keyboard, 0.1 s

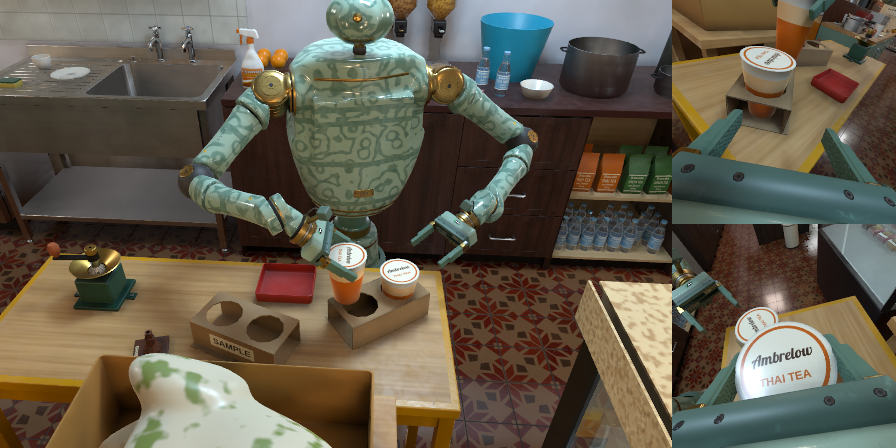R 38 739 922, 81 58 -6, -9 2 -100, 93. L 245 831 1077, -79 36 -50, -54 -1 84, 98. Base. Camera 936, 0 57 82, 100 0 0

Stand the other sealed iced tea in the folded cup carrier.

R> d8 f1 s3 q1 x6
